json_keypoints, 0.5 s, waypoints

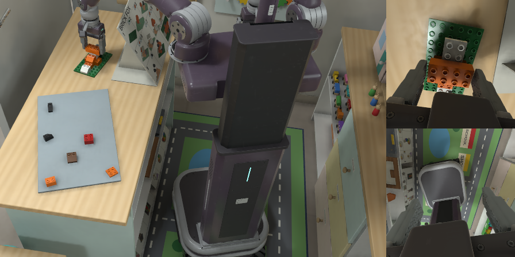R 329 -120 958, 0 0 -100, 0 -100 0, 94. L 454 501 850, 0 0 -100, -53 -85 0, 71. Base. Camera -1070 444 2065, 64 -17 -75, -18 -98 6
{"right": {"points": [328.8, -119.4, 1078.5, 328.6, -62.6, 958.4, 328.6, -176.6, 958.6]}, "left": {"points": [454.7, 500.3, 969.8, 430.5, 461.7, 849.8, 478.5, 539.4, 849.9]}, "base": [0.0, 0.0, 0.000]}

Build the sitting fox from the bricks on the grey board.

{"right": {"points": [329.3, -119.1, 1078.3, 329.0, -62.4, 958.2, 329.0, -176.4, 958.4]}, "left": {"points": [447.8, 502.9, 995.8, 423.6, 464.2, 875.8, 471.6, 541.9, 875.8]}}
